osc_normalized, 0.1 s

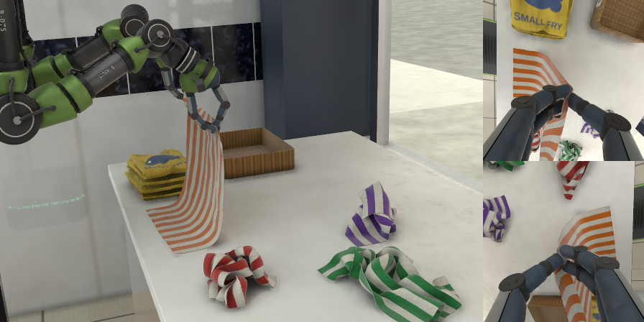R 481 -149 296, 20 0 -98, -97 13 -20, 0, tips 0 -8 145, 12 3 146, -12 4 145. L 479 127 315, 21 -1 -98, 97 14 20, 0, tips 0 10 144, 12 1 145, -12 -2 146. Base. Camera 142 -1486 644, 28 91 -30, 95 -30 -5

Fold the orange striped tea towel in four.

[-0.003, 0.000, 0.001, 0.000, 0.000, 0.000, 1.00, 0.000, 0.000, 0.000, 0.000, 0.000, 0.000, 0.000, 0.000, 0.000, -0.004, 0.000, 0.001, 0.000, 0.000, 0.000, 1.00, 0.000, 0.000, 0.000, 0.000, 0.000, 0.000, 0.000, 0.000, 0.000, -0.003, 0.000, 0.000]
